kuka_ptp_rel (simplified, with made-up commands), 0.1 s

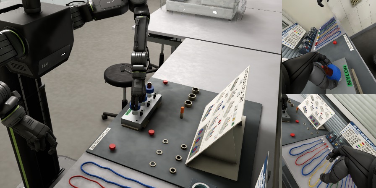R joints 120 112 -115 136 78 -64 11, 362 -371 1026, 0 0 -100, 97 26 0, 42, tips 13 12 105, 20 66 105, 5 67 105, -8 33 55, -18 33 50. L joints 111 42 -146 117 79 -10 8, 431 123 894, 0 1 -100, -38 92 1, 39, tips 13 -12 105, 21 -64 105, 5 -64 105, -9 -35 47, -18 -35 43. Torso joints 750. Base. Camera 858 -802 1602, -33 77 -54, 91 41 3

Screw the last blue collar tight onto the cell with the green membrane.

R: PTP_REL {A1 0.00, A2 -0.08, A3 -0.05, A4 -0.08, A5 0.00, A6 0.04, A7 0.01}
R: GRIP(42.2)
L: PTP_REL {A1 -4.93, A2 1.21, A3 6.98, A4 -3.19, A5 7.91, A6 -8.01, A7 -15.69}
L: GRIP(25.0)
L: SET_ring({ring_x -0.3, ring_y -1.3, ring_z -0.2})
